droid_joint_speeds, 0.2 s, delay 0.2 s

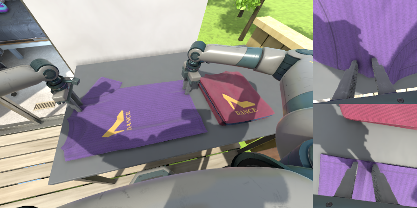R joints 75 51 -88 105 78 -83 -35, 580 -297 815, 0 0 -100, -100 1 0, 32. L joints 80 53 -95 102 81 -79 -40, 587 324 814, 0 -1 -100, -100 1 0, 32. Torso joints 679. Base. Head -12 55. Camera 123 -15 1393, 56 -12 -82, -21 -98 0

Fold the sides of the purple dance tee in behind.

[-0.01, 0.03, 0.00, 0.08, -0.05, 0.01, 0.05, 0.81, 0.00, 0.03, 0.00, 0.06, -0.01, 0.00, 0.03, 0.81, 0.000, 0.000, 0.000, 0.00, 0.00, 0.00]
